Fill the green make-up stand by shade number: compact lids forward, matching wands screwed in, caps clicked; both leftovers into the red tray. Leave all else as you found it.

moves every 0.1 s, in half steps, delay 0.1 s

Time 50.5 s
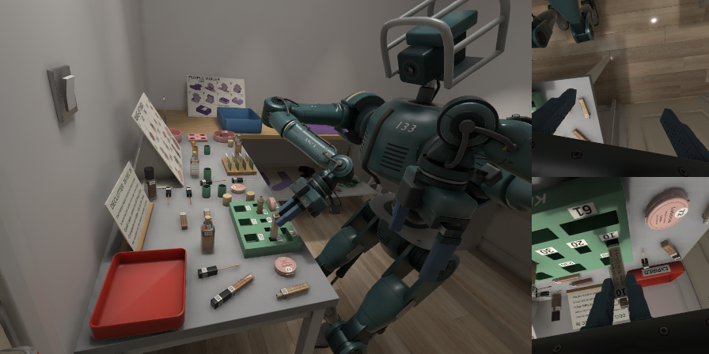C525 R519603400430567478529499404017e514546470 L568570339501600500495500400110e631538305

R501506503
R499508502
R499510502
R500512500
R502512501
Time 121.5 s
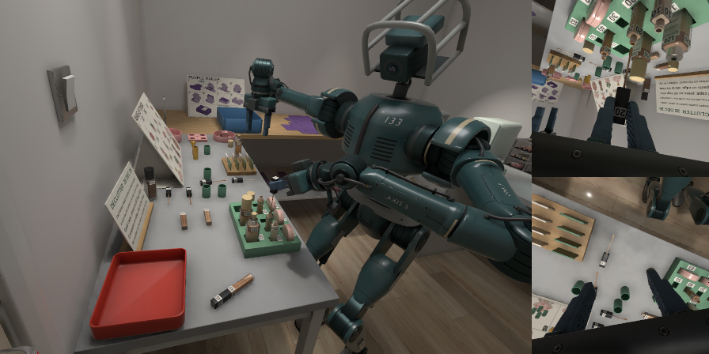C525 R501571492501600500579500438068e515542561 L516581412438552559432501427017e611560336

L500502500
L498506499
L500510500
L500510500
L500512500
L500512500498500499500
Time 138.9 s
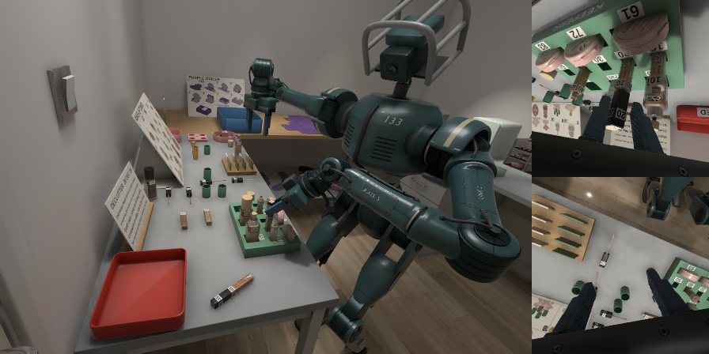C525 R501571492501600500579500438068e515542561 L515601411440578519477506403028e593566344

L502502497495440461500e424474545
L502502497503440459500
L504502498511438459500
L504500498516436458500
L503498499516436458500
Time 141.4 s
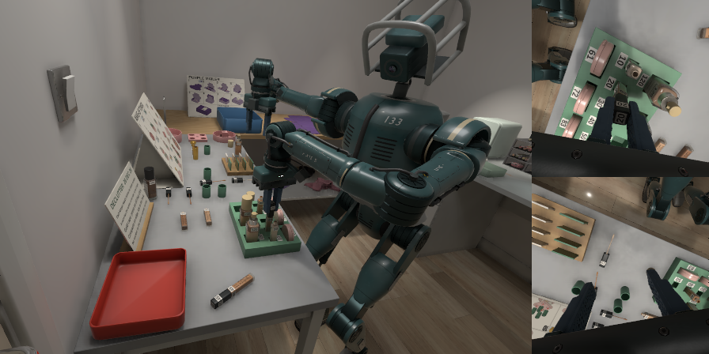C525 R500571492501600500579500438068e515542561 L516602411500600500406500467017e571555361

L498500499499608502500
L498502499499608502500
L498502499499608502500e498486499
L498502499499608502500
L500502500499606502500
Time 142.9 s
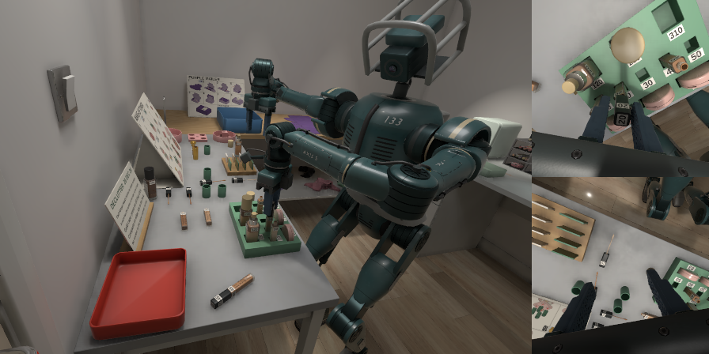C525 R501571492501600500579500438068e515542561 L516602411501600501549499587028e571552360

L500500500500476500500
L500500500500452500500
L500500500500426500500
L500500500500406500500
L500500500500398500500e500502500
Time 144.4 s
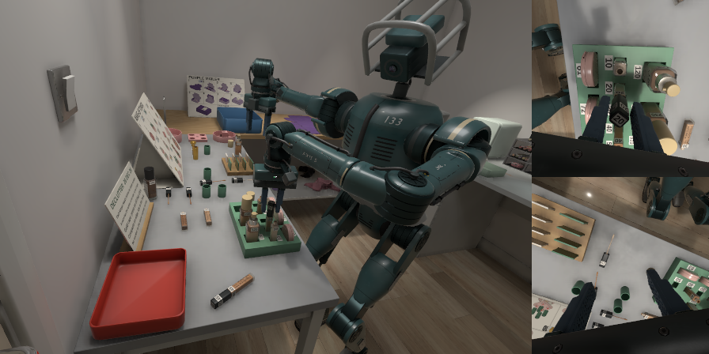C525 R500571492501600500579500438068e515542561 L516602411500600500404500471028e571554361

L500502500500396500500
L498500499500396500500
L500500500500396500500
L502500501500396500500
L502500501500396500500e500502500
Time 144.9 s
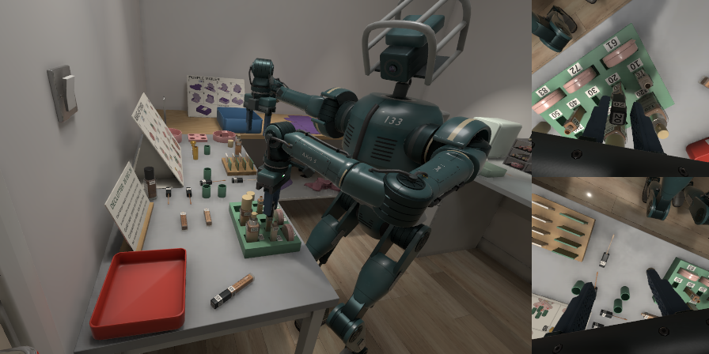C525 R501571492501600500579500438068e515542561 L516602411501600500479500402028e571557361

L500500500500396500500
L498500499500396500500
L500500500500396500500
L500500500501400498500
L500500500500414500500
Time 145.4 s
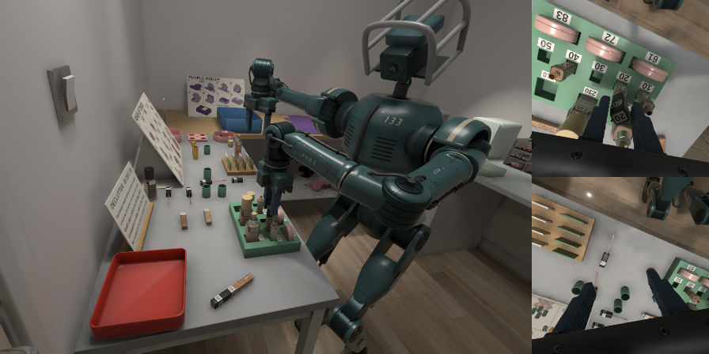C525 R501571492501600500579500438068e515542561 L516602411501600500562499421028e571559362

L500500500500436500485e500500500
L502500501500466500500
L500500500
hold
L500500500500500500500
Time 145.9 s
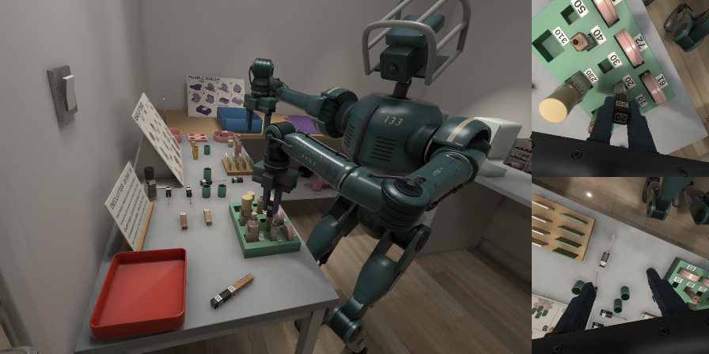C525 R501571492501600500579500438068e515542561 L516602411501600500587499451017e571559362

hold
L500500500500500500495
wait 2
L500500500500542500500
L500502500502586501500
L500502500500602500500
L500500500500602500500
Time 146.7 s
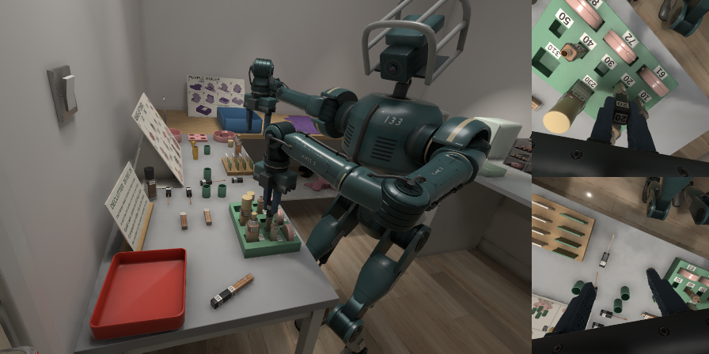C525 R501571492501600500579500438068e515542561 L516602411501600501561500421017e571559362

L501500498500602500500
L501500498500604500500e499486497
L501500498500604500500
L501500498498604499500
L501500498498604499500
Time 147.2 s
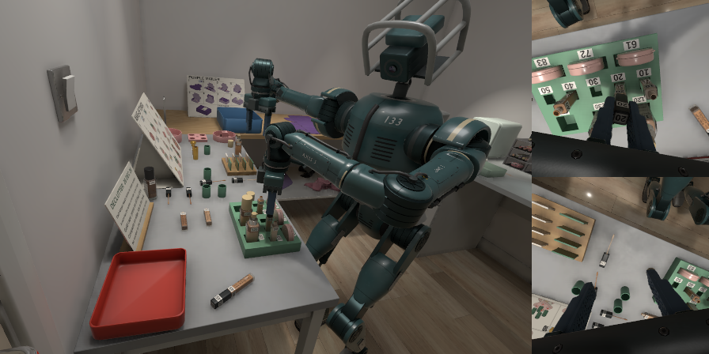C525 R501571492501600500579500438068e515542561 L516602411501600501460501408017e571556361

L501500498500602500500
L499500497500602500500
L498500499500604500500e497486501
L500500500499602502500
L500500500499602502500
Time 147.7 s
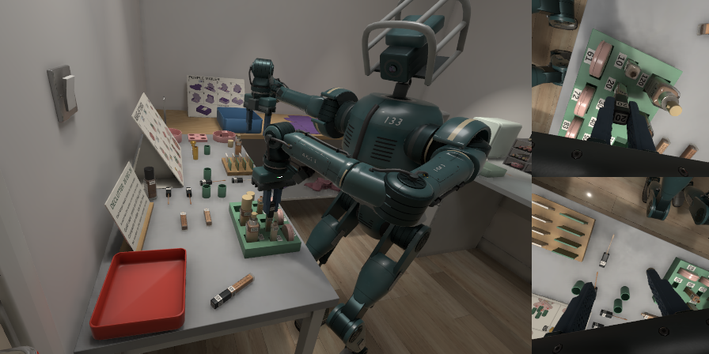C525 R501571492501600500579500438068e515543561 L516602411501600501402501480017e571554361

L500500500499604502500
L500500500500600500500
L500500500500584500500
L501500498500564500500
L501500498500550500500e501492498
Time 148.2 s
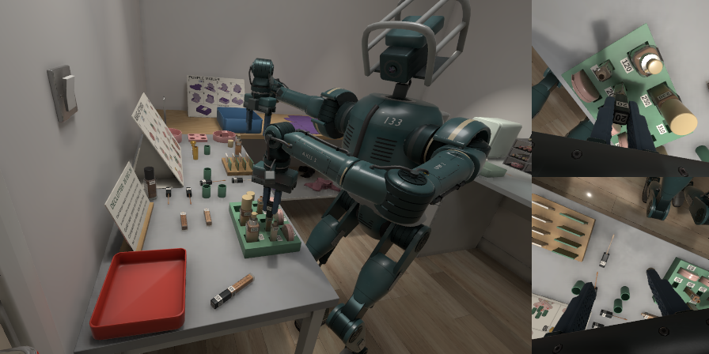C525 R500571492501600500579500438068e515542561 L516602411501600500418500558017e571554361

L498500499500542500500
L498500499500538500500
L500500500499536502500
L500500500499526502500
L500500500500518500500
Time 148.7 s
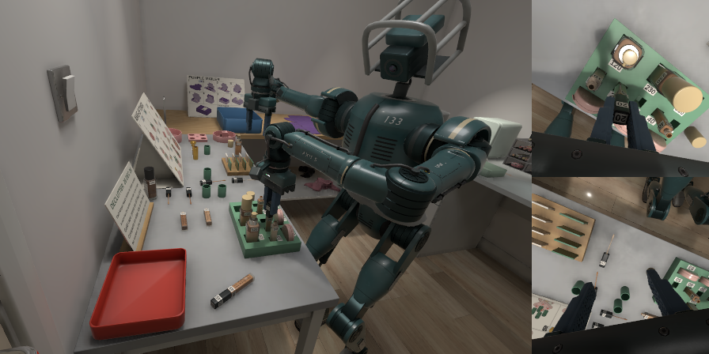C525 R501571492501600500579500438068e515542561 L516602411500600500441500580018e571553360

L500500500500498500500
hold
hold
hold
hold
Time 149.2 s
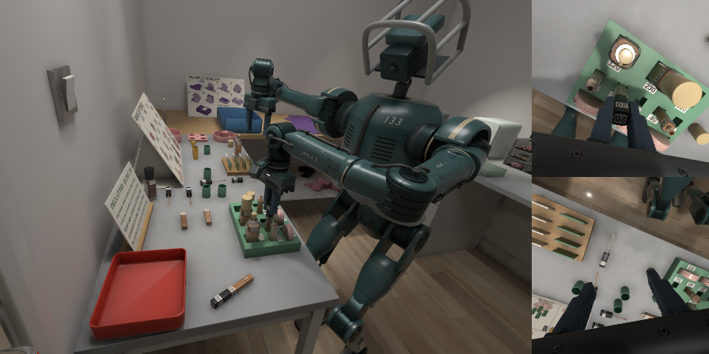C525 R501571492501600500579500438068e515542561 L516602411500600500441500581017e571553360

R488510485499514494460 L500500500500500500511
R476520467498530489460 L500496500
R460532445498548482460 L500480500
R450542428496564478467 L505462496500496500500
R442546418495572475500 L526452479500474500500
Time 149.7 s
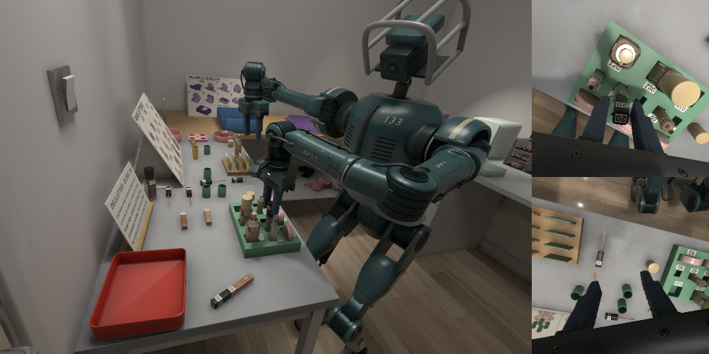C525 R494576483511599498559492420043e507542553 L516599411500600500441500580028e571551360

R441546415495574475500 L551448459500448500500
R440546414495574475500 L570458446501426498500
R440546414495574475500e468510440 L580468438501414498500e572482435
R437546415495574475500e472510441 L583474433501412498500e584462436
R437544415494574477500 L585474434501412498500e593464440
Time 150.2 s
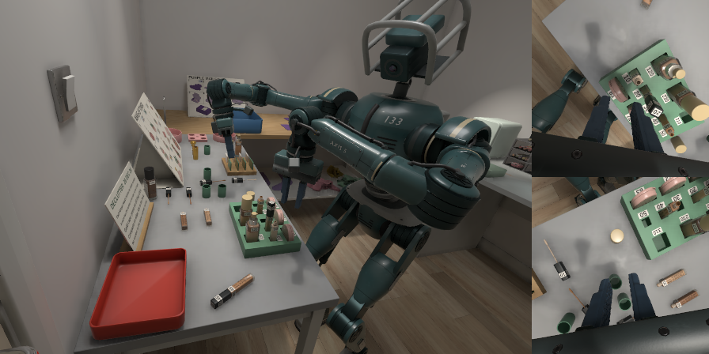C525 R477591458529593479484483403023e497545536 L534587396500600500403500526028e588545345

R437544415495574475500 L587476435501410498500e594478450
R433544412493574474500 L587476435499410497500
R432544414494574477500 L585474434499410497500
R431546416494574477500 L585476434501410498500
R432546414494574477500 L585474434501410498500
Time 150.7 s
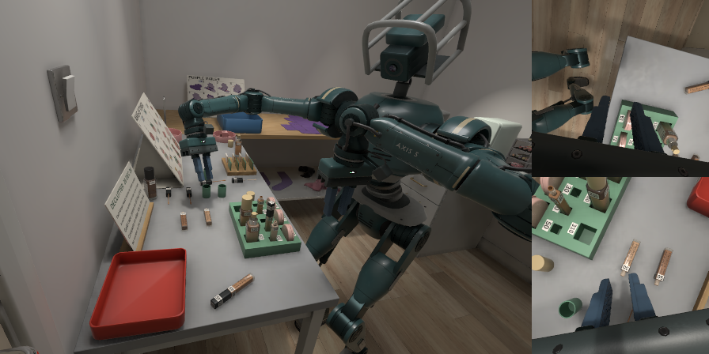C525 R461602438528586458428490431023e492552518 L555581381500600500412500453028e615542334

R437548422494568477500 L585474434501410498500
R456548447496548485500 L585474434501410498500
R476544474497524493500 L585476434501410498500
R489524491498510499500 L585474434499412497500
R497508498 L581476436499414497500
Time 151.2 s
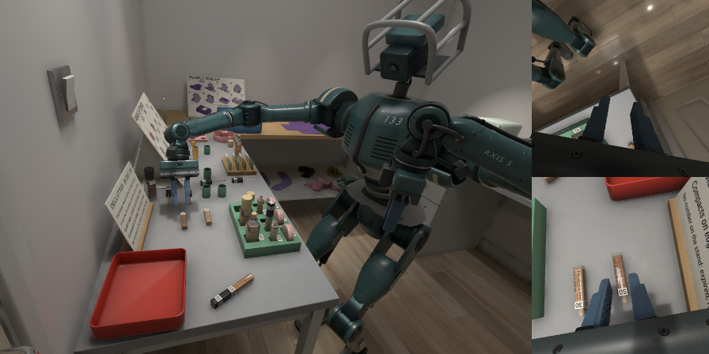C525 R450615424520581445405502468023e492559506 L577574363500600501476501403028e646542334

L564482451500432500500
R500500500 L544486467500454500500
L521494483499478497500
hold
L498500499500500500500
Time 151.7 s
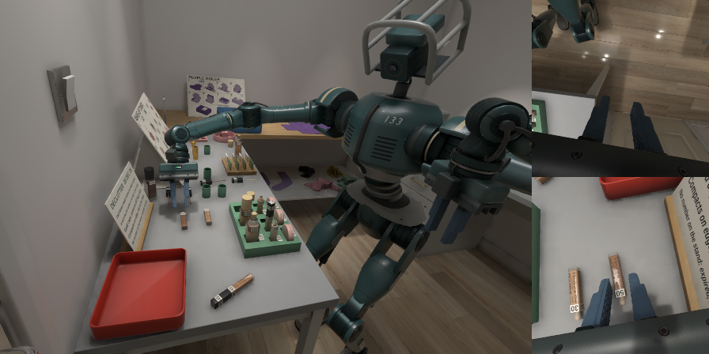C525 R450615423519581445405501469023e492559506 L590571354501600500521500402028e658543337

L500500500
L500500500500500500500
L500500500
R506508502500498500500e499496504
R512516503
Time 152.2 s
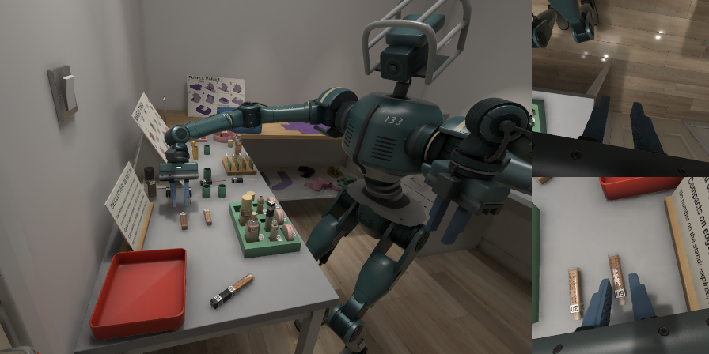C525 R450615423519581445405501469023e492559506 L590571353500600501521500402028e658543337

R509524504
R502532504
R499534502
R500530500
R503522499
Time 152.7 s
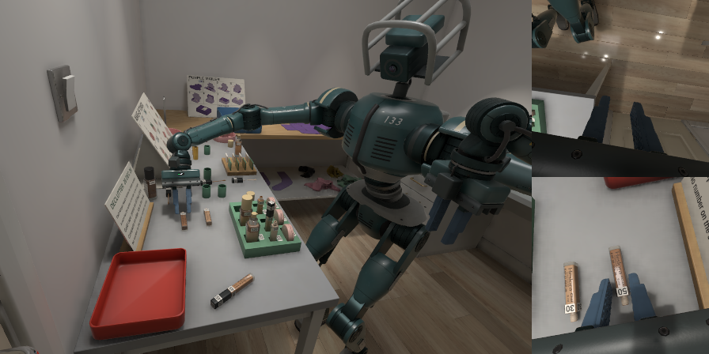C525 R451622424520581445405501468023e493563506 L590570353500600501521500402028e658543337

R501512498
hold
hold
R499500502500500500490
hold
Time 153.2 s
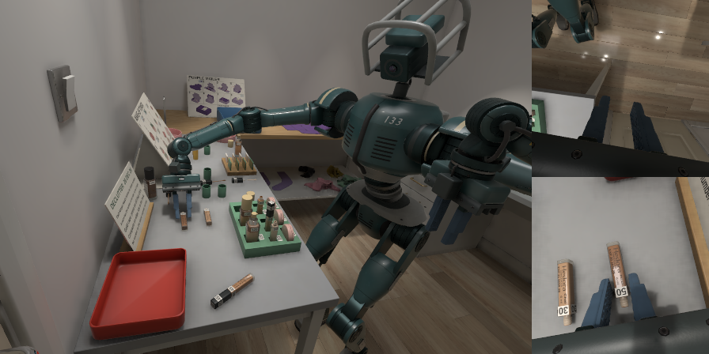C525 R452625424520581445405501468022e493563506 L590570353500600500521500402028e658543337

R500500500
hold
hold
R500500500500500500495
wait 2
R500482500
R502460501502496501500
R514444507507478512500
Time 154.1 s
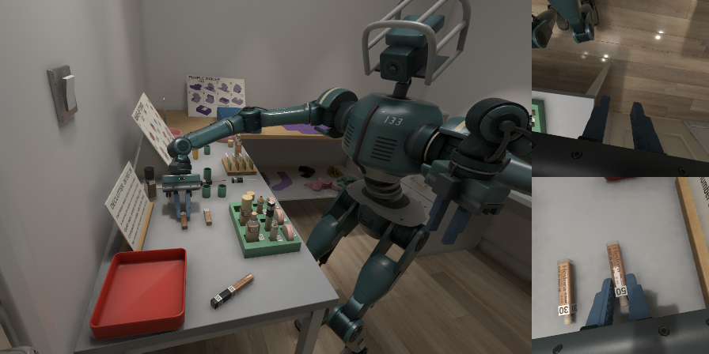C525 R452621424520581445405501467017e493561507 L590570353500600501521500402028e658543337

R529440514512456522500
R539452521516440530500e497454512
R544464524519430537500e496454509
R545472526521426538500e499462512
R543474526521426538500e499464509
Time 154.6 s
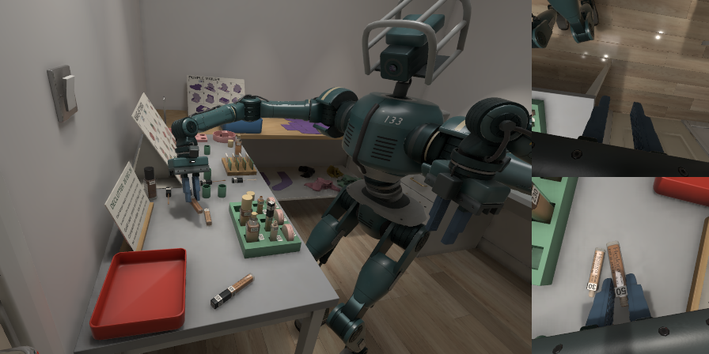C525 R462609429518593469440485422017e492550510 L590571353501600501521500402028e658543337

R544474524521426538500e501462510
R542472523518426538500e501464513
R542472523512424539500
R543476522507422540500
R545480518498422539500
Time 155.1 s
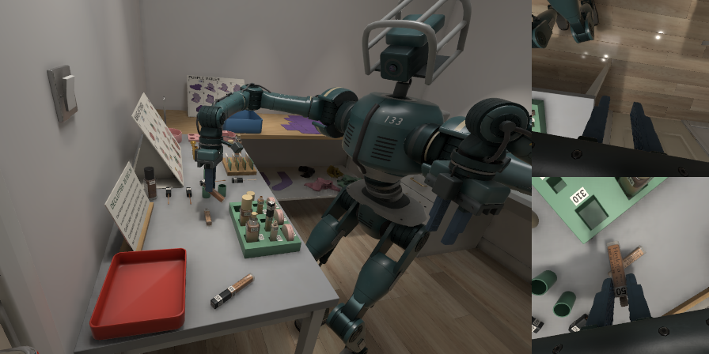C525 R472602435498599486504487401017e492542517 L590571353501600501521500402028e658543337

R546482514490422537500
R547488509482426531500e517500572
R546492507477428528500
R544496506470432523500
R544500506468434519500
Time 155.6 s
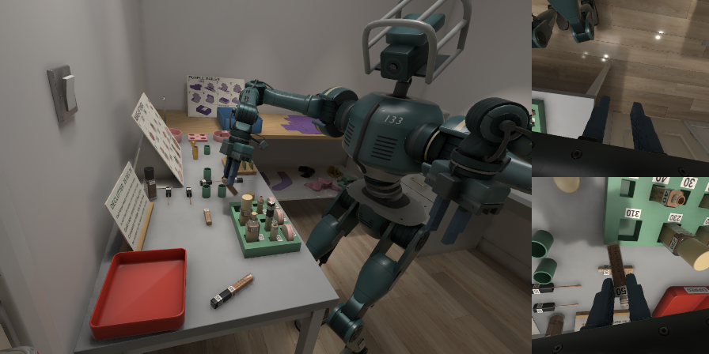C525 R484598438483592464571486431017e497544536 L590570353500600501521500402028e658542337

R546498507467436517500
R547498505467436517500
R548498508467436517500
R547500509467438517500
R547500509468440515500
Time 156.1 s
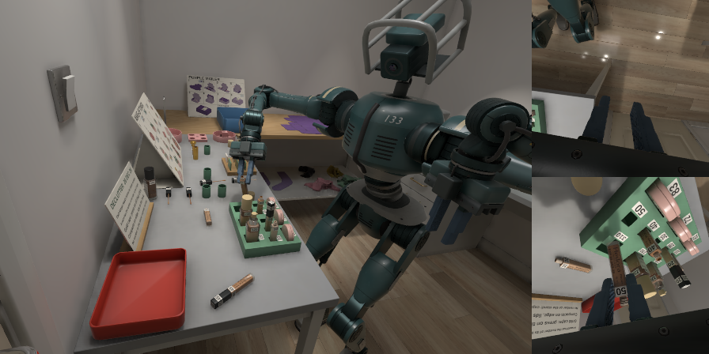C525 R498598441504571430599488494017e507549553 L590570354500600501521500402028e658542337

R545502508470442516500
R533514508477454513500
R518528505484472509500
R508526503
R504512501499496502500
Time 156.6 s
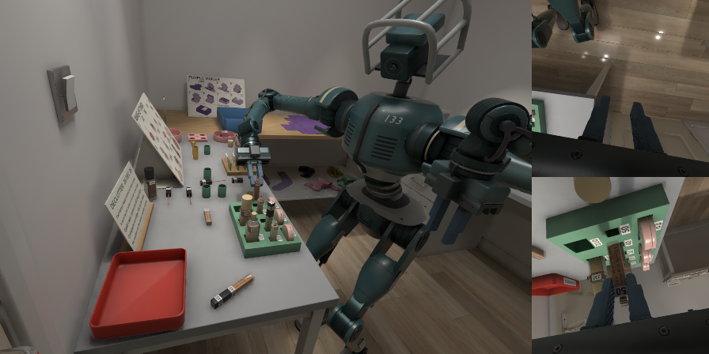C525 R505602442523559422596499528017e510553556 L590570353500600501521500402028e658542337

hold
hold
hold
R500502500
R500506500
R500510500
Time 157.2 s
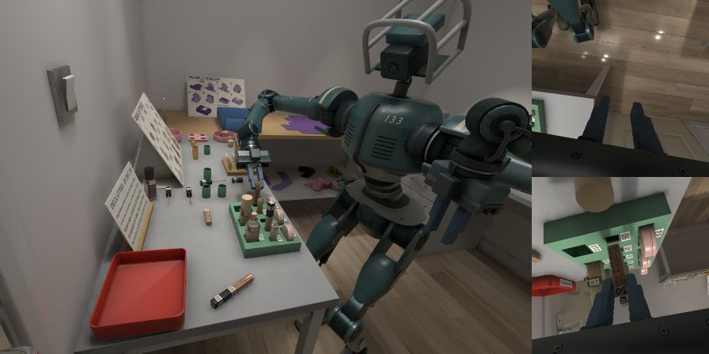C525 R506603442523559423596500529017e510553556 L590570353500600500521500402028e658542337

R500512500
R500512500
R500512500
R500510500
R500510500
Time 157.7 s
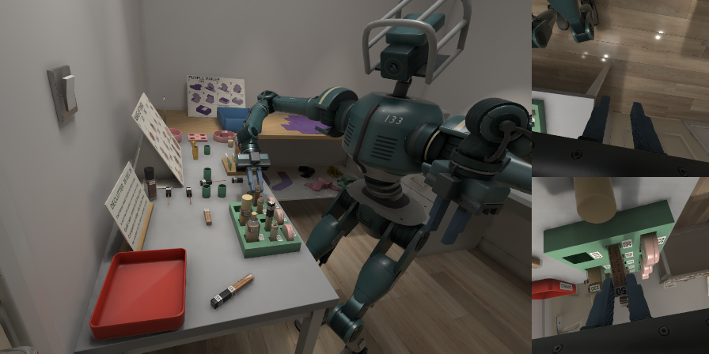C525 R506606442524559423596500529017e510554556 L590570353500600500521500402028e658542337

R500510500
R500512500
R500512500
R500510500
R500510500
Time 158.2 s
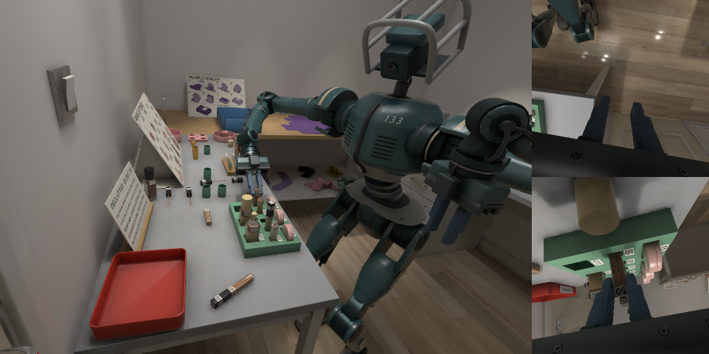C525 R506609442524559423596500529017e509555555 L590570353500600500521500402028e658542337

R500510500
R500508500
hold
hold
R499500502500500500510
